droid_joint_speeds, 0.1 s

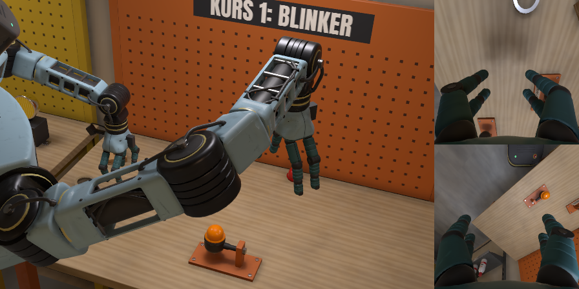R joints 125 37 -111 74 116 -98 -57, 536 -238 430, 0 0 -100, 0 100 0, 112, tips 19 -66 131, 19 66 131, -19 66 131, -19 -66 131. L joints 74 72 -96 114 -104 73 82, 408 302 122, 1 -1 -100, 80 60 0, 59, tips 19 38 131, 19 -37 131, -19 -37 131, -19 37 131. Torso joints 833. Base. Camera -45 -951 1067, 43 72 -55, 86 -50 2

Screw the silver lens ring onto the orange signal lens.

[0.00, 0.00, 0.00, 0.00, 0.00, 0.00, 0.00, 0.00, 0.000, 0.000, 0.000, 0.000, 0.000, 0.000, 0.000, 0.000, 0.000, 0.000, 0.000, 0.000, -0.15, 0.68, 0.01, 0.02, 0.03, -0.28, -0.20, 0.47, 0.000, 0.000, 0.000, 0.000, 0.000, 0.000, 0.000, 0.000, 0.000, 0.000, 0.000, 0.000, 0.000, 0.000, 0.000, 0.00]
